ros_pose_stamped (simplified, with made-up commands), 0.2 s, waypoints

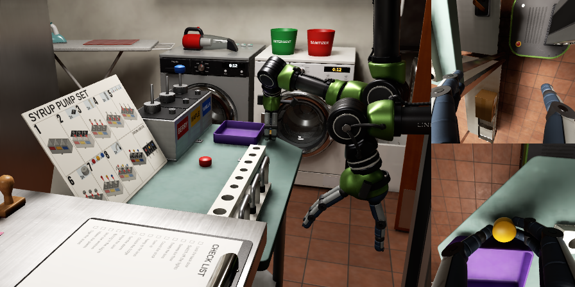R 359 -399 832, 0 0 -100, -12 99 0, 29, tips 0 -23 144, 12 23 146, -12 23 146. L 129 219 846, 25 0 -97, -97 3 -25, 126, tips 0 75 145, 12 -74 147, -12 -74 147. Base. Camera 181 1076 1340, 23 -91 -34, -97 -24 -1
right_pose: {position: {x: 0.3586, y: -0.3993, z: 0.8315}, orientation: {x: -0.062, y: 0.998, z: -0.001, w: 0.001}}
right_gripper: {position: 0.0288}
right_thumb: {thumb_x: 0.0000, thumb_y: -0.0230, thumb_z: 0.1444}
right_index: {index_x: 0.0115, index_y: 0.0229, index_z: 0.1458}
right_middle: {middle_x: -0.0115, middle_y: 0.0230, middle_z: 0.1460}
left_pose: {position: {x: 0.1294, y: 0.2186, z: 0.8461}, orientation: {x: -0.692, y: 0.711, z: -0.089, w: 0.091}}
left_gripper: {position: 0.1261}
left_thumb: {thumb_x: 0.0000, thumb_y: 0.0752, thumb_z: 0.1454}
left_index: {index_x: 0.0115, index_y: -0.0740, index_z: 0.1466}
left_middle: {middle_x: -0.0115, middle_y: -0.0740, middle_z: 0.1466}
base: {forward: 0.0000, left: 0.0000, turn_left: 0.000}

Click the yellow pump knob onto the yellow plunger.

right_pose: {position: {x: 0.4096, y: -0.3971, z: 0.9715}, orientation: {x: -0.062, y: 0.998, z: -0.001, w: 0.001}}
right_gripper: {position: 0.0129}
right_thumb: {thumb_x: 0.0000, thumb_y: -0.0156, thumb_z: 0.1425}
right_index: {index_x: 0.0115, index_y: 0.0161, index_z: 0.1440}
right_middle: {middle_x: -0.0115, middle_y: 0.0162, middle_z: 0.1441}
left_pose: {position: {x: 0.1298, y: 0.2184, z: 0.8463}, orientation: {x: -0.692, y: 0.711, z: -0.089, w: 0.091}}
left_index: {index_x: 0.0115, index_y: -0.0741, index_z: 0.1465}
left_middle: {middle_x: -0.0115, middle_y: -0.0741, middle_z: 0.1465}
base: {forward: 0.0000, left: 0.0006, turn_left: 0.000}
